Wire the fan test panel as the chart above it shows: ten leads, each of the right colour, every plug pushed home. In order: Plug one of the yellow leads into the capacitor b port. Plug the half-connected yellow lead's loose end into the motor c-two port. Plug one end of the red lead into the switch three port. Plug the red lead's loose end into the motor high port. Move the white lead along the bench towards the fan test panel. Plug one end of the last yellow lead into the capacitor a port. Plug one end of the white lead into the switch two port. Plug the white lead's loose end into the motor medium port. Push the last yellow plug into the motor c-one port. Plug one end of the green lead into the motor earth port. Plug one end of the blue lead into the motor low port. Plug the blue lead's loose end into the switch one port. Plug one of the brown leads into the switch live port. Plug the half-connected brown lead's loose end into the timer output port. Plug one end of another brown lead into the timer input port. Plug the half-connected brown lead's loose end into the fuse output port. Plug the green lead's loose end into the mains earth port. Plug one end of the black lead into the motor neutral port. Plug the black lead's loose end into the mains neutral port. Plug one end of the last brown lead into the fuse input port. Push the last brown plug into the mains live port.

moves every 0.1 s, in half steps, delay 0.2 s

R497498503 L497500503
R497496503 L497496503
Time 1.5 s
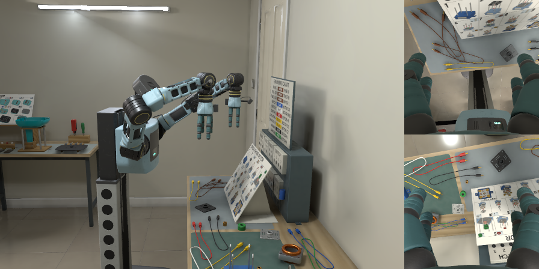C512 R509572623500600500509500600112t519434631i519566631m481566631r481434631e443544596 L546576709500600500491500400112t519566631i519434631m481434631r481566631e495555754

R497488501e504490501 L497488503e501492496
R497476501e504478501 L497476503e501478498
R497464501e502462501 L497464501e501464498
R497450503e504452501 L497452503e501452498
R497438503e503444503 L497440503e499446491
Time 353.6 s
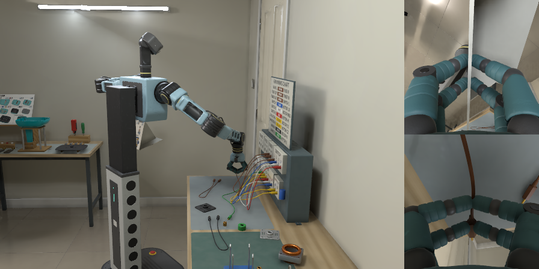C512 R554652750503600508402501520000t519495609i519507609m481510609r481490609e518571679 L385583887480597484577525559000t518504629i519491629m481491630r481503629e339540846

R460398413499576504500
R474410403499588504500
R486420401499594504500
R493428399499598504500
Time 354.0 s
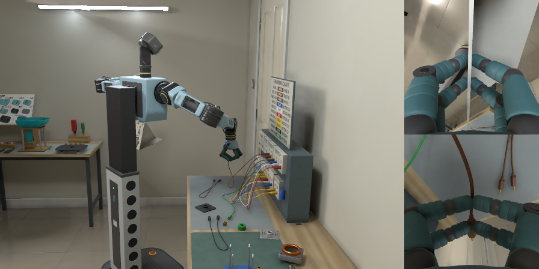C512 R545634739505600507414501550000t519495609i519507609m481510609r481490609e515554665 L385583887480597484577525559000t519504629i519491629m481491630r481503629e339540846

R503432399499598504500e460376459
R515434401499598504500i500489492e456388469
R542442409500592504500
R575456424500580504500
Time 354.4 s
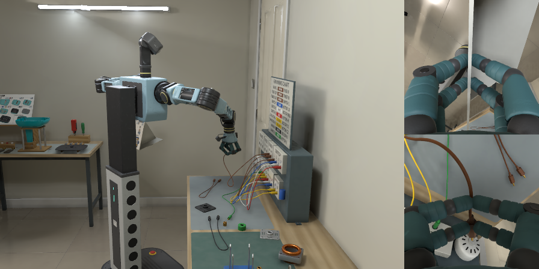C512 R544623723507600503450501587000t519495609i519507609m481510609r481490609e509534658 L385583887480597484577525559000t519504629i519491629m481491630r481503629e339540846

R608476446501560503500
R630494472
R629506491
R609508500
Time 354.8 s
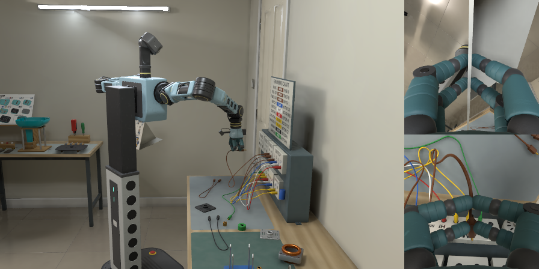C512 R556616712505600501490499600000t519495609i519507609m481510609r481490609e509533658 L385583887480597484577525559000t519504629i519491629m481491630r481503629e339540846

R574504502
R539502499
hold
R503498497499500497500
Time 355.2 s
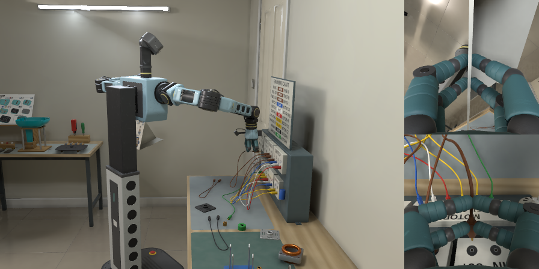C512 R573617712504600501494499600000t519495609i519507609m481510609r481490609e514545662 L386583887480597484577525559000t519504629i519491629m481491630r481503629e339540846

hold
R500500500
hold
hold
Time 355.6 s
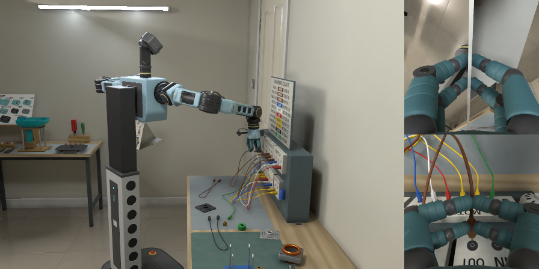C512 R574617712505600501495500600000t519495609i519507609m481510609r481490609e514545663 L385583887480597485577525559000t519504629i519491629m481491630r481503629e339540846

hold
hold
hold
R501500498
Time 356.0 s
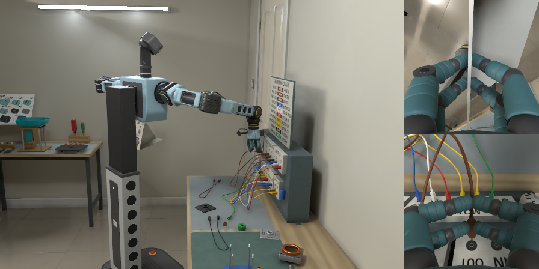C512 R574617712505600501494500600000t519495609i519507609m481510609r481490609e514545663 L385583887480597484577525559000t519504629i519491629m481491630r481503629e339540846

R505500498499502497500
R509500499500504496500
R513500500
R513500500
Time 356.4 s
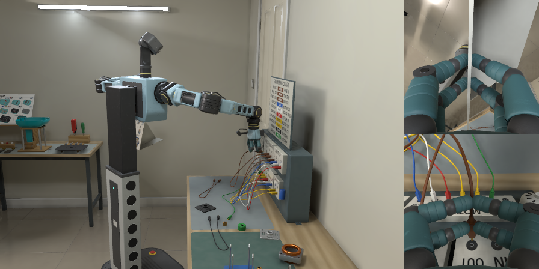C512 R575617712506600500495500600000t519495609i519507609m481510609r481490609e515546663 L385583887480597484577525559000t519504629i519491629m481491630r481503629e339540846

R515500499
R515498499
R515498499
R513498499
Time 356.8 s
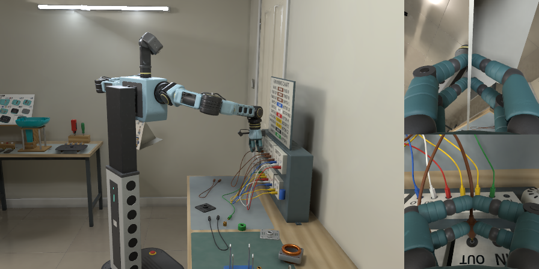C512 R577617712507600500496500600000t519495609i519507609m481510609r481490609e515548664 L385583887480597485577525559000t519504629i519491629m481491630r481503629e339540846

R513500499
R515500499
R518500498
R517500500
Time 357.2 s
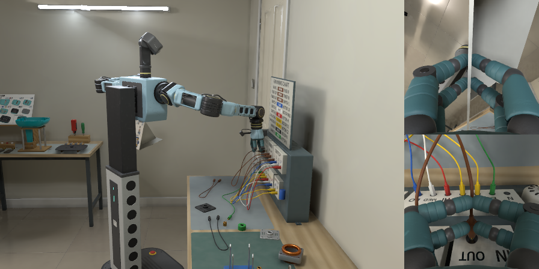C512 R579617712507600500496500600000t519495609i519507609m481509609r481490609e516550665 L385583887480597485577525559000t519504629i519491629m481491630r481503629e339540846

R520500499
R520500499
R518500498
hold
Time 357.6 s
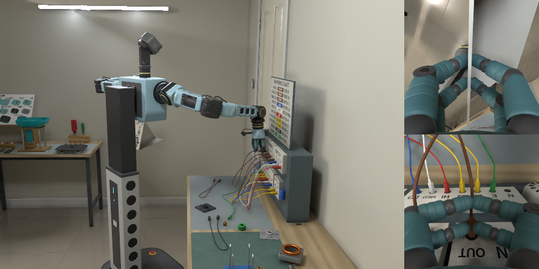C512 R581617713507600500496500600000t519495609i519507609m481509609r481490609e517551667 L385583887480597485577525559000t519504629i519491629m481491630r481503629e339540846

hold
hold
hold
hold
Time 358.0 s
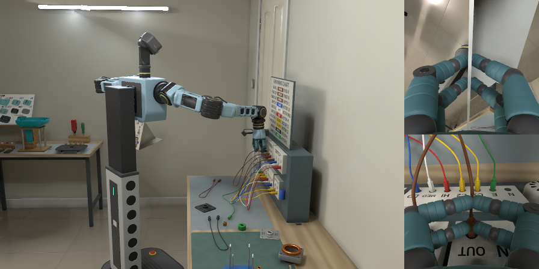C512 R581617713507600500496500600000t519495609i519507609m481509609r481490609e517552667 L385583887480597485577525559000t519504629i519491629m481491630r481503629e339540846

hold
R503502499t500506495i500490493
R496502499t500501497i500496495m500496496r500505496
R494502500t500493499i500504498m500503499r500498499
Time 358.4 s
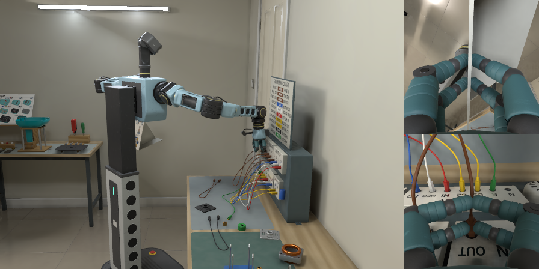C512 R581617713508600500496500600000t519495609i519507609m481509609r481490609e517552667 L385583887480597485577525559000t519504629i519491629m481491630r481503629e339540846

R494498500t500489500i500509500m500507500r500494500
R494484500t500490501i500510501m500507501r500493501
R486466497i500507501r500494501
R455454494t500498500i500503500r500497501
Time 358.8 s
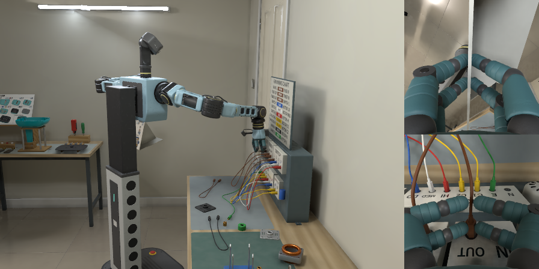C512 R581617713508600500496500600012t519486609i519513609m481514608r481486609e517550666 L386583887480597484577525559000t519504629i519491629m481491630r481503629e339540846

R415454492t500495500i500506500m500506500r500494500
R375464486500494500500t500493500i500507500m500508500r500493500
R351480476499484502500
R357500455500458504500m500504500e422364463
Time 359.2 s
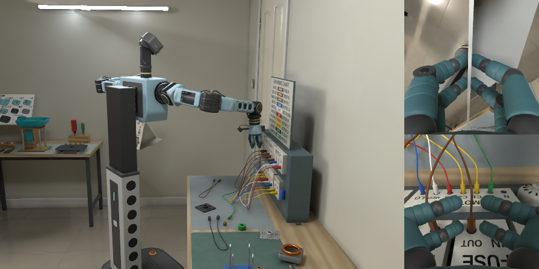C512 R571610712509600500496501600024t519480609i519520609m481520609r481480609e512539660 L385583887480597484577525559000t519504629i519491629m481491630r481503629e339540846

R379516436500430504500e424386476
R411530418500406504500e430414482
R438536409500392504500e439440486
R456540405501384503500
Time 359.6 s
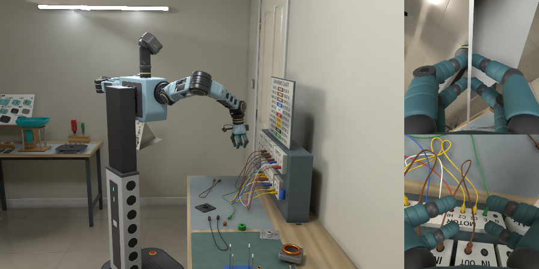C512 R551611704508600502465501594031t519477609i519523609m481524609r481476609e500519655 L385583887480597484577525559000t519504629i519491629m481491630r481503629e339540846

R471540406501380503500
R481540408500378500500
R490542411500378500500
R495542415500378500500
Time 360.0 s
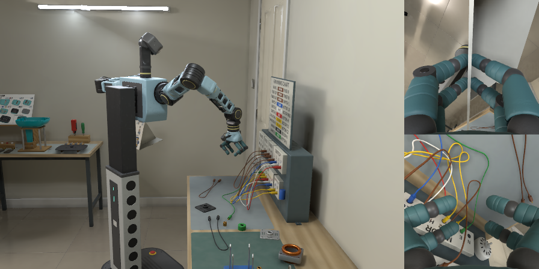C512 R546618690504600507416500554031t519476609i519523609m481524609r481476609e494515653 L385583887480597484577525559000t519504629i519491629m481491630r481503629e339540846

R498544418500376500500
R502544420500376500500
R504544425498376499500
R505544429498376499500
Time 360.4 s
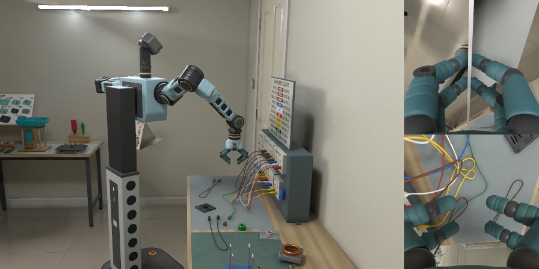C512 R545624677499600508401500489031t519476609i519523609m481524609r481476609e493518652 L385583887480597484577525559000t519504629i519491629m481491630r481503629e339540846

R504544431499376497500e511538493
R504544433501376498500
R502544437500376500500
R500546438500376500500
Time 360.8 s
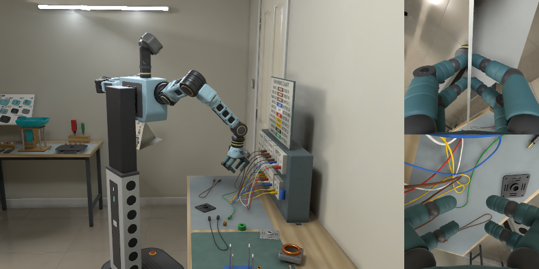C512 R546632666495600506429500429031t519476609i519523609m481524609r481476609e495524651 L385583887480597484577525559000t519504629i519491629m481491630r481503629e339540846

R496546441500376500500
R492548441501376498500 Lt500482490i500534473
R490548441501376498500
R486550441499376497500
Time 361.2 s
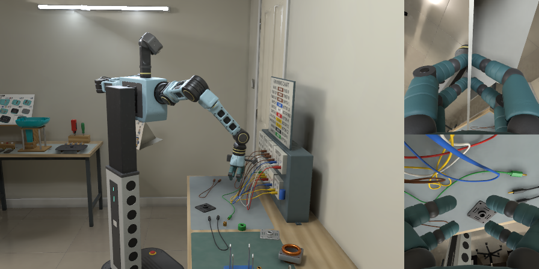C512 R546639656492600502490501401031t519476609i519523609m481524609r481476609e498529651 L385583887480597484577525559000t519504629i519491629m481491630r481503629e339540846

R484550441498378499500
R480554439498378499500
R478558438498382499500
R479566443500390500500
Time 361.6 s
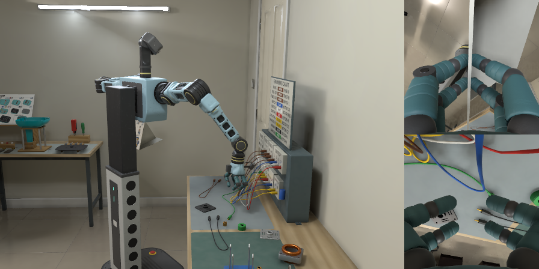C512 R544647647493600496554501416031t519476609i519523609m481524609r481476609e500533652 L385583887480597484577525559000t519504629i519492629m481491630r481503629e339540846

R480574450500406500500
R486574463500434500500
R491568478498462499500
R497546490
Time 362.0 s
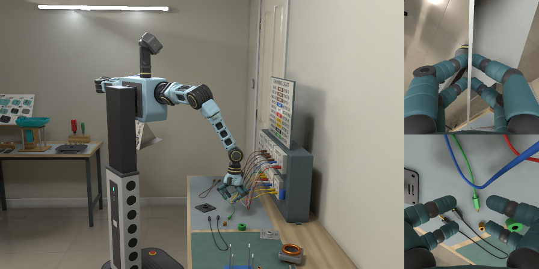C512 R540659639496600494590501456031t519476609i519523609m481524609r481476609e504539654 L385583887480597485577525559000t519504629i519492629m481491630r481503629e339540846

hold
hold
R499502497
hold
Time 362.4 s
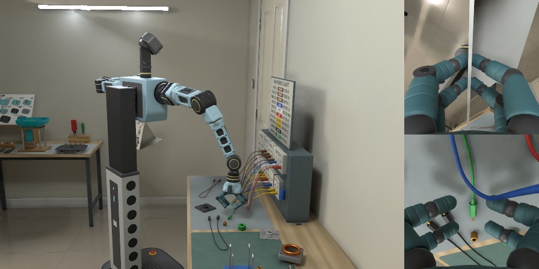C512 R540664638496600493593501463031t519476609i519523609m481524609r481476609e507543656 L385583887480597485577525559000t519504629i519492629m481491630r481503629e339540846

hold
hold
R501514498501500498500t500505500i500495500m500495500r500505500
R503528497
R504534495t500505500i500495500m500495500r500505500
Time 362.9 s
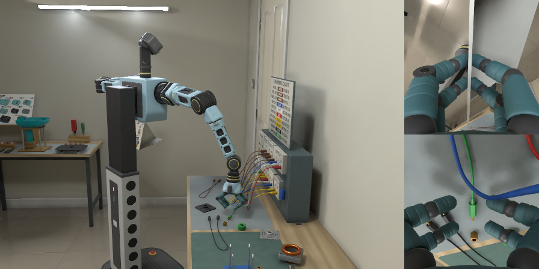C512 R540665637497600492593500462031t519477609i519523609m481524609r481476609e507544656 L385583887480597485577525559000t519504629i519492629m481491630r481503629e339540846

R504534495t500505500i500495500m500495500r500505500
R503530497t500501499i500498499m500499499r500501499
R501530498t500503498i500495498m500495498r500505498e506532513
R498528499t500502499i500498499m500498499r500502499e495532502
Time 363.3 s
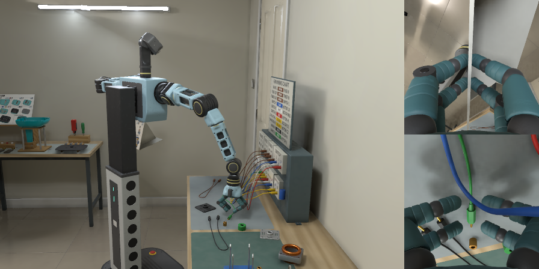C512 R541670637497600493593500463018t519483609i519517609m481518609r481482609e510549659 L385583887480597485577525559000t519504629i519492629m481491630r481503629e339540846

R495526496t500504498i500495497m500495497r500505497e488530498
Rt500499501i500501501m500501501r500499501
Rt500501500i500498500m500498500r500502500
Rt500503502i500497502m500497502r500503502
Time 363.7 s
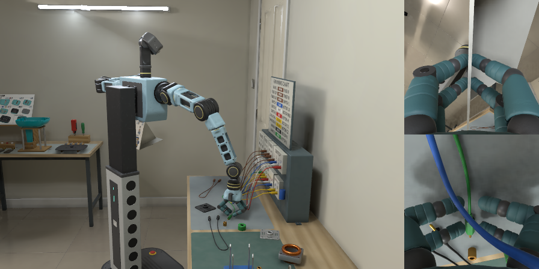C512 R541674637497600493593500463011t519486607i519514607m481514607r481486607e509554659 L385583887480597485577525559000t519504629i519492629m481491630r481503629e339540846

Rt500504501
Rt500504501i500496501m500496501r500504501
Rt500505500i500495500m500496500r500505500
Rt500505500i500495500m500501500r500499500
